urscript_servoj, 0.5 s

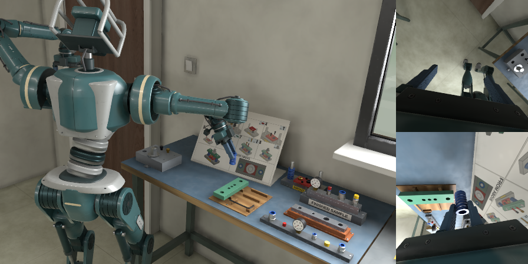R joints 92 94 -113 120 -123 94 135, 282 -527 921, -14 -50 -86, 97 -25 -1, 27. L joints -16 133 31 116 131 -80 40, 365 269 1160, 0 0 -100, 0 -100 0, 110. Torso joints 427. Base. Camera -1245 -625 1597, 92 16 -36, 18 -98 5
servoj([1.6090, 1.6320, -1.9677, 2.0877, -2.1393, 1.6478, 2.3539]) # right
rq_move(192) # right
servoj([-0.2848, 2.3174, 0.5474, 2.0195, 2.2806, -1.4010, 0.7023]) # left
rq_move(0) # left
set_torso([0.427])
set_base([0.000, 0.000, 0.0000])

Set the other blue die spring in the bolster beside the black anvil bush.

rq_move(255) # right
servoj([-0.2837, 2.3178, 0.5481, 2.0210, 2.2812, -1.4010, 0.7038]) # left
set_base([-0.019, -0.032, 0.0000])
